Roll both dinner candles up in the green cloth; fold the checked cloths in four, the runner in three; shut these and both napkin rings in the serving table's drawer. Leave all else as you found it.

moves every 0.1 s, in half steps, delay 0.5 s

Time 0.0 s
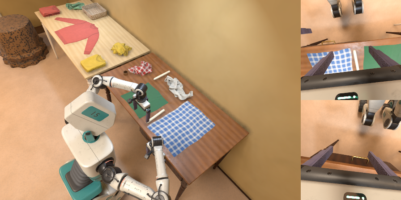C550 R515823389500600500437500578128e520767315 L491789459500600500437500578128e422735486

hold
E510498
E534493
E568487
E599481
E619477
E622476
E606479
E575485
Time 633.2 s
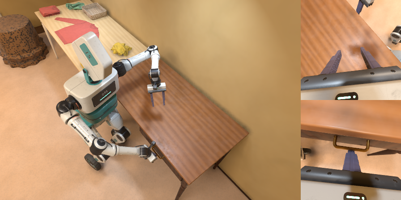C550 R519866418537588530560502420000e430769388 L523793485515595472401513492070e511740578

R463488475
R460484475501500502520
R457480477500500503500
R455476477498500501530
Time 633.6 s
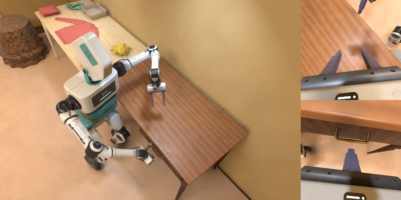C550 R513865414537588530560502420000e426767383 L523793486515595472401513492070e511740579

R451474479
R448470482500500503510
R445466481
R443462481498498501510
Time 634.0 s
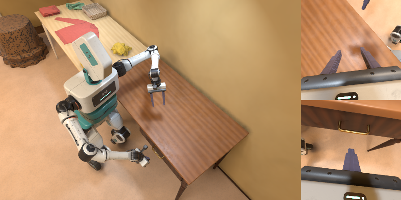C550 R505862408537588530559502420003e419763376 L523793486515595472401513492070e511740579

R441458482e446458476
R437456483500500503510e441456480
R434454483e433466481 L500500500
R432452484500500503510e421482483
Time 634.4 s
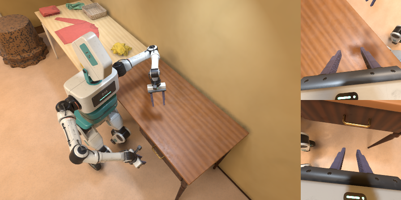C550 R494856404536589529559502419040e410755369 L523793486515595472401513492070e511740579

R429448484e408486485
R435450484e418482492
R461472492
hold
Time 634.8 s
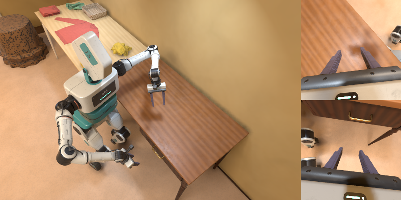C550 R480846400536589528559501419060e397746364 L523793486515595472401513492070e511740579

hold
hold
R500500500
hold
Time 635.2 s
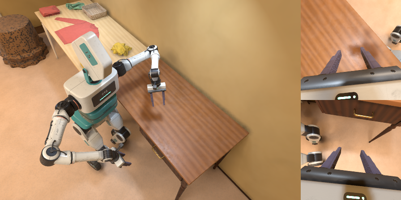C550 R466836396535589527559501419070e379742361 L523793486515595472401513492070e511740579

hold
hold
hold
hold
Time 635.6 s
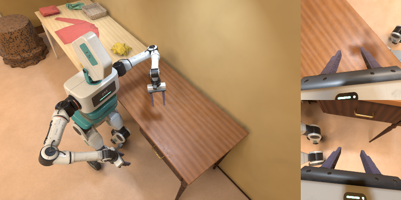C550 R466836396535589528559502420070e377741361 L523793486515595472401513492070e511740579

hold
hold
hold
hold
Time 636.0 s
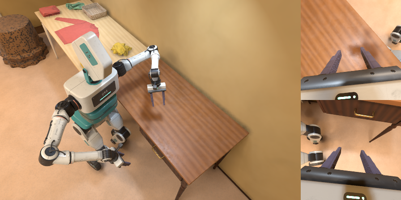C550 R466836396535590528559502420070e377741361 L523793486515595472401513492070e511740579

hold
hold
hold
hold
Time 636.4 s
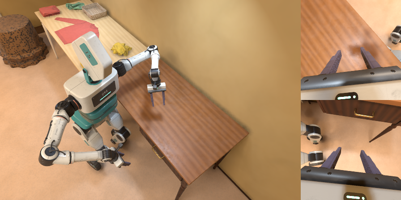C550 R466836396535590528559502420070e377741361 L523793486515595472401513492070e511740579

done
